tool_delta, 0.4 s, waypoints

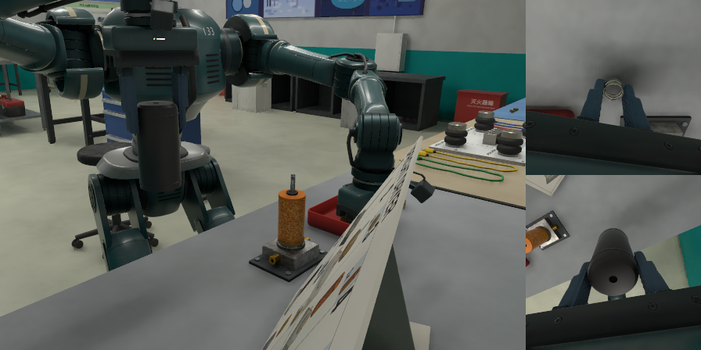R -142 114 578, 0 100 -1, -81 -1 -59, 56. L 180 354 664, -1 100 0, -81 -1 -58, 25. Base. Camera 381, 0 31 95, 100 -1 0

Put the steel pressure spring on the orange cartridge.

R500500500500500500490 L476526343500500500495 B500500500
